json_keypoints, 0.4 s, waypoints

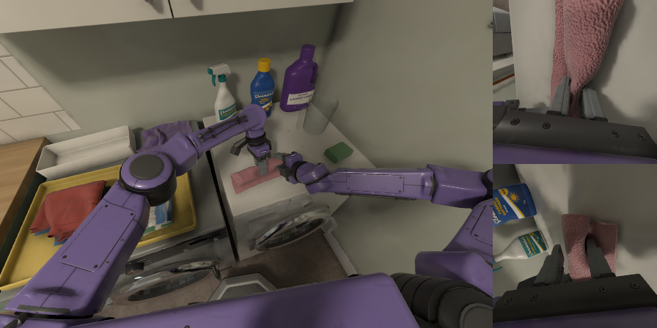R 530 -195 35, 79 23 -56, -54 -15 -83, 39. L 511 -125 19, -28 -16 -95, 91 27 -32, 20. Base. Head -8 52. Camera 124 -11 566, 61 -9 -79, -14 -99 0
{"right": {"points": [434.3, -222.6, 102.5, 545.6, -190.1, 59.7, 513.7, -199.2, 10.7]}, "left": {"points": [544.9, -106.3, 132.4, 529.4, -119.8, 12.5, 492.9, -130.5, 25.1]}, "base": [0.0, 0.0, 0.000], "head": [-0.140, 0.909]}

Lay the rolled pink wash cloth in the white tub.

{"right": {"points": [440.2, -231.9, 105.3, 551.9, -198.4, 63.2, 518.0, -208.0, 11.8]}, "left": {"points": [545.2, -106.8, 132.2, 528.1, -120.4, 12.7, 494.3, -130.4, 24.5]}, "head": [-0.132, 0.907]}
